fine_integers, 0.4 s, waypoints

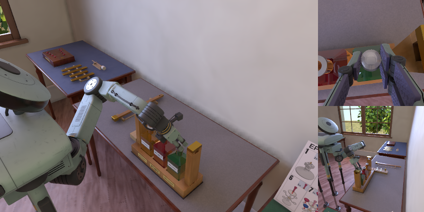R 630 -199 991, 54 -10 -84, -17 -99 1, 29. Base. Camera 61 -666 1692, 57 59 -57, 72 -70 -1
62980,-19918,99108,29518,-2453,8727,2866,0,0,0

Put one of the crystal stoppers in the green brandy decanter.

62980,-19918,98908,29576,-2465,8609,4685,7,20,0
